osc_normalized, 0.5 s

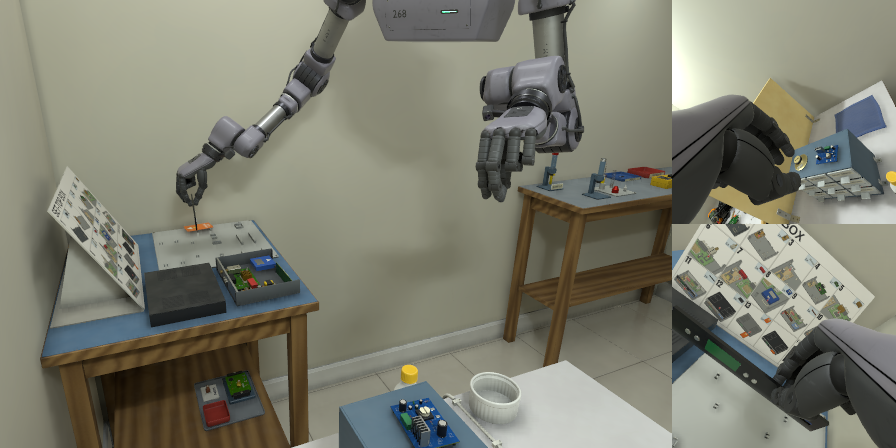R 327 -574 158, 6 -3 -100, 87 -50 7, 0, tips 15 40 124, 21 54 125, 5 53 125, -12 42 56, -28 39 51. L 437 315 372, 35 14 -93, -94 10 -33, 18, tips 15 -30 124, 22 -64 126, 5 -63 125, -11 -40 66, -27 -38 60. Base. Camera 1126 532 566, -75 -56 -34, -60 80 1

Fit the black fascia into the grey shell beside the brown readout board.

[-0.154, 0.683, -0.126, -0.001, 0.011, 0.032, 1.00, 0.000, 0.000, 0.000, 0.000, 0.000, 0.000, 0.000, 0.000, 0.000, 0.000, 0.000, 0.000, 0.000, 0.000, 0.000, 0.000, 0.000, 0.000, 0.000, 0.000, 0.000, 0.62, 0.000, 0.000, 0.000, 0.000, 0.000, 0.000, 0.000, 0.000, 0.000, 0.000, 0.000, 0.000, 0.000, 0.000, 0.000, 0.000, 0.000, 0.000]
